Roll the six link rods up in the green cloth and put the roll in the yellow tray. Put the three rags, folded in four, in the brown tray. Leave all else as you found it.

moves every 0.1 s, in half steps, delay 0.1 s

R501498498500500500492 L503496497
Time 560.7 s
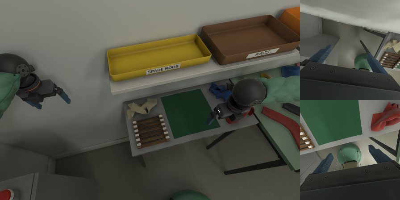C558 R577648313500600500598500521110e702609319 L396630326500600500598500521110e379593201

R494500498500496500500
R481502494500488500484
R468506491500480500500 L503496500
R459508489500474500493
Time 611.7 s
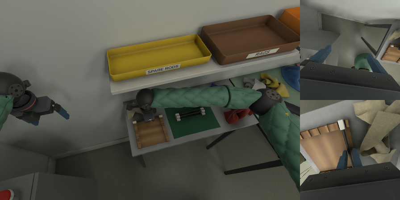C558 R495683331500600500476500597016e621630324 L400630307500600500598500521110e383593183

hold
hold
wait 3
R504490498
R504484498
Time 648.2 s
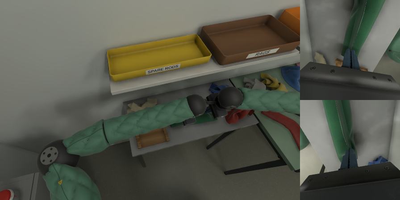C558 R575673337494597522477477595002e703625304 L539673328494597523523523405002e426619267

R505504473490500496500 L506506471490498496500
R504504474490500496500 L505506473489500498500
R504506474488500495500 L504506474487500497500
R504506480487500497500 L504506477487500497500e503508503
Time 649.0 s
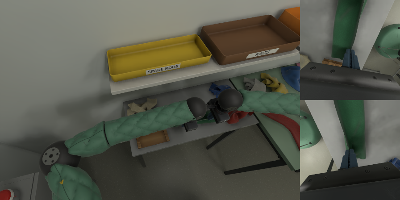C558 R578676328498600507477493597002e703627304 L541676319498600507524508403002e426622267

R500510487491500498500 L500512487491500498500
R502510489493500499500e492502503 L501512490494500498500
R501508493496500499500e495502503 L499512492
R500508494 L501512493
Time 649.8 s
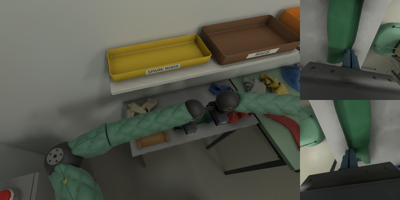C558 R579681325499600500476500597002e703629304 L542682316500600500524501403002e426626267

L498498499
hold
hold
hold
hold
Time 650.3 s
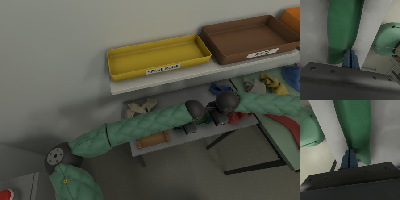C558 R579681325499600500476500597002e703629304 L542683316500600501524501403002e426626267

hold
hold
hold
hold
hold
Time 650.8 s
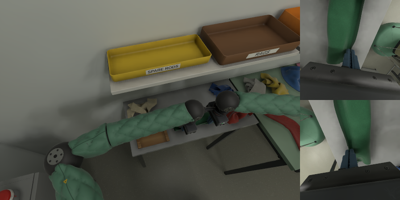C558 R579681325499600500476500597002e703629304 L542683316500600501524501403002e426626267

hold
hold
hold
hold
hold
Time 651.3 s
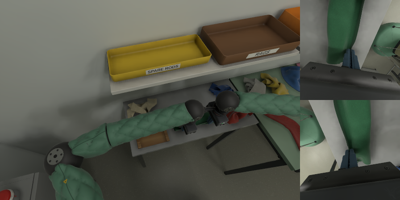C558 R579681325499600500476500597002e703629304 L542683316500600501524501403002e426626267

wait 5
R500498497501500498510 L498498496500500500510
R500500494501500498508 L500500494500500500508
R500500494 L500500494
R500500494500500500505 L500500494500500500507
R501500493 L499498492
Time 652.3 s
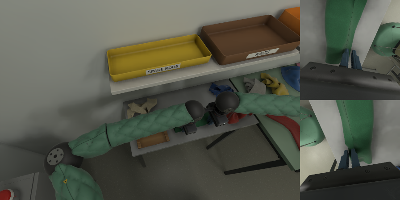C558 R579682324500600500476500597009e703629304 L542683315500600501524501403010e426626267

R501500490500500500515 L501498490500500500515
R501498490 L501496490
R501498490 L501496490
hold
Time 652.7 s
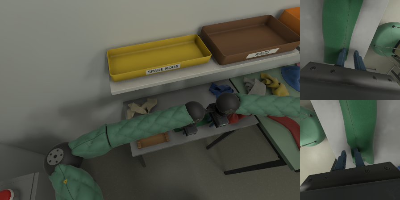C558 R579682323500600500477500597024e703629303 L542683314500600500524501403025e426626267

hold
L500498497
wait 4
R498500496 L498500499
R500504494 L500504497
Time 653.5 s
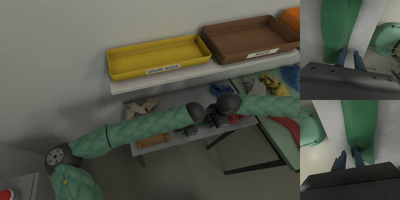C558 R579683323500600500476500597024e703630303 L543683313500600500524500403025e426627267

R500506494 L500508494
R501508493 L500508494
R499508492 L500508494
R499512492 L500506494
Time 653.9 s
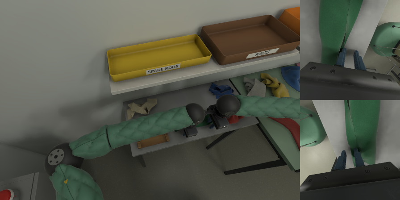C558 R579684322500600501476499597024e704630303 L543685313500600500524501403025e426628267

R501512490 L501504493
R502506489 L502502489
R503502484 L502500483
R503500481 L503498481
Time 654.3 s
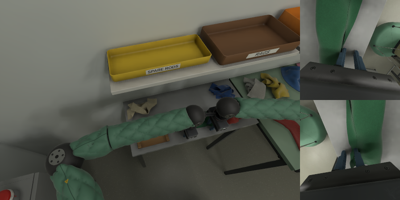C558 R580686319500600500477500597024e705631303 L543686311500600500524500403025e425629267

R503498479 L504498480
R503498479 L504498477
R504498477 L504498477
R507498474 L504498474e500498500
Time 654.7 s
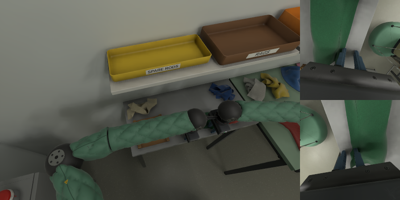C558 R581686316500600500476500597024e705632302 L544686307500600500524501403025e425629267

R507498474 L505498476e500502500
R505498476 L504496477e500504500
R501498480 L502496483
R500498487500500500508 L502500486498500499508
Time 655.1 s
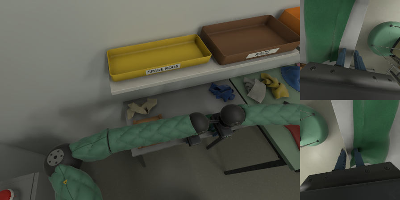C558 R582686311500600500476499597025e707632301 L545687302500600500524501403025e425628266

R500490494 L501490493
R498484496498500499517 L500484497500500500517
R498476496 L498474499
R498470499500500500509 L500470497500500500508
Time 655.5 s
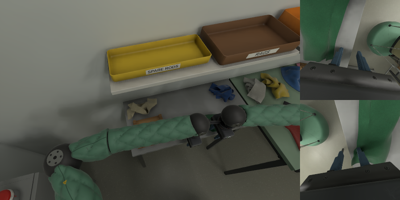C558 R582684310500600500477500597041e707631301 L545684302500600500524500403042e425627266

R500470497 L500472497
R500476497 L500476497
R498486499 L498484499
hold
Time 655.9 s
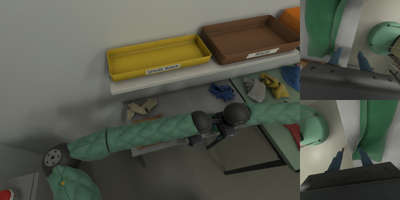C558 R582680310500600500477500597050e707629301 L546680301500600500524500403050e425625267

hold
hold
hold
hold
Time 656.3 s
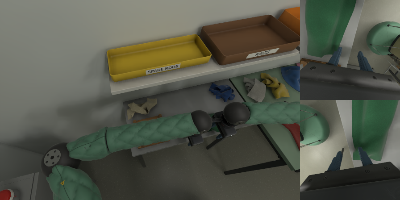C558 R582680310500600500477500597050e707629301 L545679302500600500524500403050e425625266

hold
R496492502500500500504 L490494494500498500500
R493488505500500500510 L479488490500496500500
R490484505 L471484488500494500500
R489484506500500500505 L466482487500494500500
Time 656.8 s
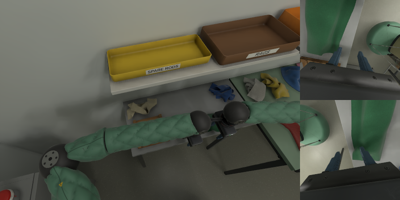C558 R582679311500600500476500597060e707629301 L544679301500600500525500403050e423625265

R489484509 L462480486500494500500
R488484511500500500504 L461480484500492500500
R488488511 L456482486500490500500e468492467
R485490511 L454482486500490500500e468490464
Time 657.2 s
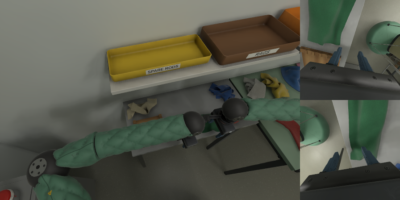C558 R580676313500600500476500597069e705627303 L536675298500600500530500405050e417623259

R483494514e481496513 L448482487500488500500
R481496516 L444484486500486500497
R477494520501504498500 L435480486500482500500
R473500522501506498500 L428486485500480500500
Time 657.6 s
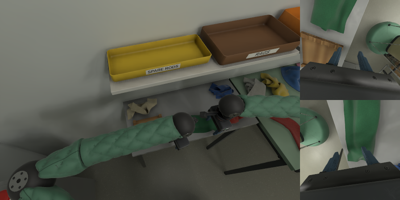C558 R576675316500600500476500597069e701626305 L526672296500600500538500408050e409620250

R471498525500508500500 L421484487500478500500
R471498528500508500500 L418484487500476500500
R471498528502508501500 L415482488500474500500
R469500526502510501503 L411484489502474501497e456496422
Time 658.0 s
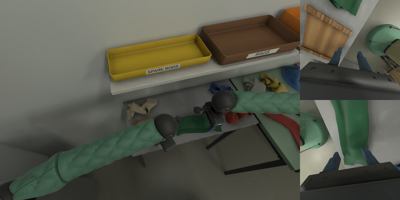C558 R571675322500600499482501598069e695626308 L510669293500600500552500415047e398620236

R471498528500510500500e463502518 L410484488500472503500
R472498526500510500500 L409484490499470502500
R476496524502510501500 L409484490500470500500
R479502519502508501500 L410490491500470500500
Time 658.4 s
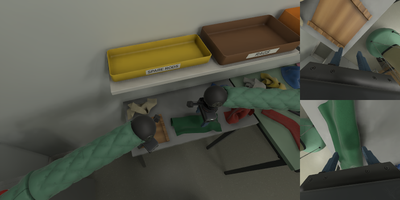C558 R564675328500600500490500599072e688626312 L489666291500600500570500429044e387619213

R483498517500506500500 L414490492500472500500
R487498512500504500500 L417490495500472500496
R493498508 L422492496499472502500
L426494497500472503500e488500455
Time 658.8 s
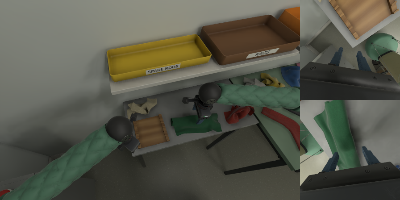C558 R560676332500600500493500600072e685627313 L470665290501600500583500445043e382621199

L429494499502472501500
L431496504500474500500
L430498508500474500500
R501498498 L427496514502472501500
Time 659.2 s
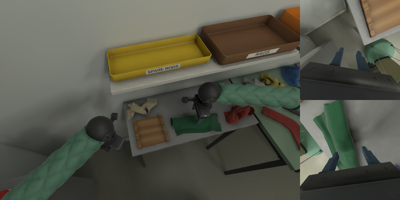C558 R560676332500600500493500600072e685626313 L457664290500600500592500460040e380621191

L427496517502470501500
L429496518499470502500
L433496519499472502500
L438496520500474500500
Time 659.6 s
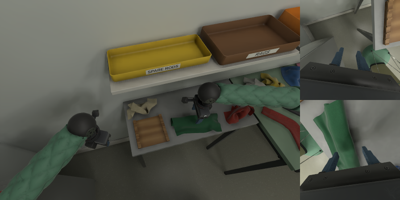C558 R560676332500600500493500600072e685626313 L442664294500600500598500480040e379622185

L443498520502476501500
L450496518502478501500e502496504
L460496513502482501500
L468494509500486500500
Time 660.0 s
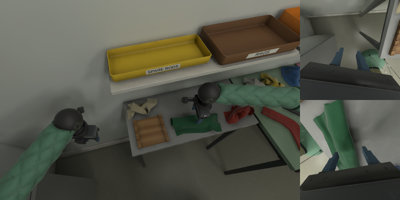C558 R560676332500600500493500600072e685626313 L428664298500600500600500500040e379621182

L485496505
hold
hold
hold
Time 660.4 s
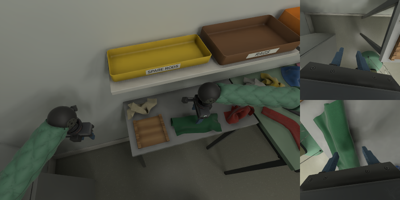C558 R560676332500600500493500600072e685626313 L425664299500600500600500504040e379621182

hold
hold
R504498498 L504496498
L506496500
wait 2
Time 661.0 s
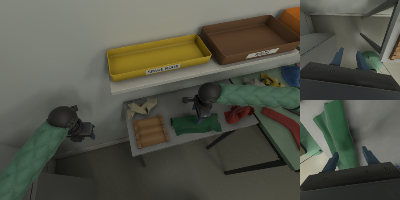C558 R560676332500600500493500600072e685626313 L425664300500600500600500504040e379621183

hold
R503502497500498500500 L503496497
R502506494500496500497
R501512490500496500500
R499514489500494500500
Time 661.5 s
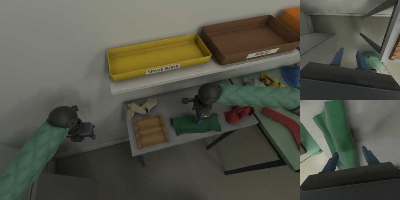C558 R560677331500600500491500600072e685627313 L425664299500600500600500504040e379621182

R499514492
R500514494500496500500
R501514496
R501514496
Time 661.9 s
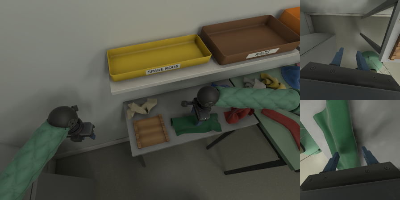C558 R560680330500600500489500599069e685628313 L425664299500600500600500504040e379621182

R501512498502500501497
R501512498
R501512498
R501512498
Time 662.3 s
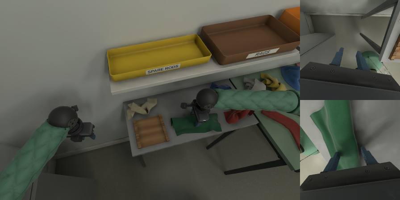C558 R559683329500600500488500599066e685630313 L425664299500600500600500504040e379621182

R501508498
R501506498
hold
hold
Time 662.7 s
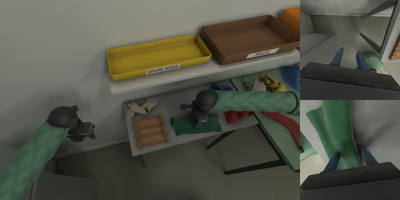C558 R559686329500600500488500599066e685632313 L425664299500600500600500504040e379621182

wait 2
R503498497500500500497
hold
R501498498500500500497
R501498498500500500497
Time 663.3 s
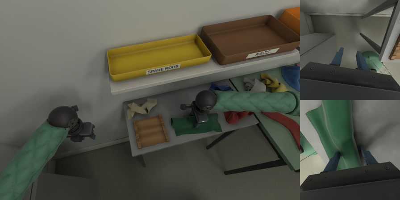C558 R559686329500600500488500599064e685632313 L425664299500600500600500504040e379621182

hold
R503498500500500500497
R503496500500500500497
hold
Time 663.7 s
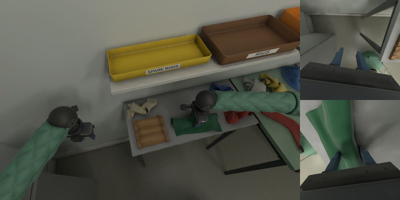C558 R559686329500600500488500599058e685632313 L425664299500600500600500504040e379621182

R501498498502500501497
hold
R501498498500500500497
hold
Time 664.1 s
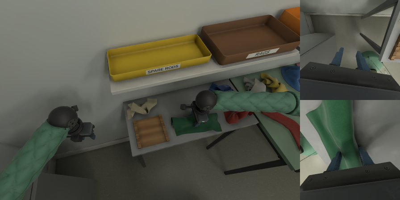C558 R559686329500600500488500599052e685632313 L425664299500600500600500504040e379621182

R501498498500500500497
hold
R503498500500500500497
hold
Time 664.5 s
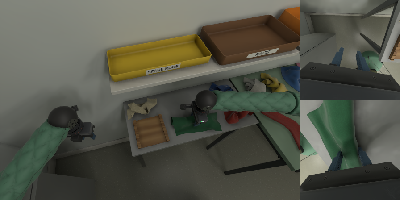C558 R559686329500600500488500599046e685632313 L425664299500600500600500504040e379621182

R501498498500500500497
hold
R501498498502500501497
hold
